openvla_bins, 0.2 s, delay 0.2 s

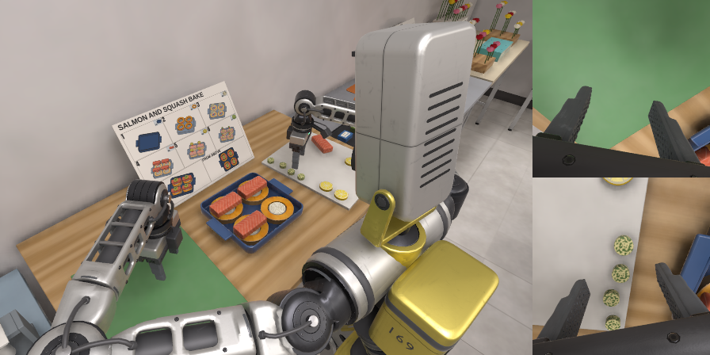R 110 -65 1095, -3 76 65, -34 61 -72, 71. L -227 193 735, -3 76 65, 18 -64 75, 62. Base. Camera 755, 3 -76 -65

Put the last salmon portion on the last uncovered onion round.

144 112 147 127 149 147 164 128 128 128 128 128 128 143 128 128 128
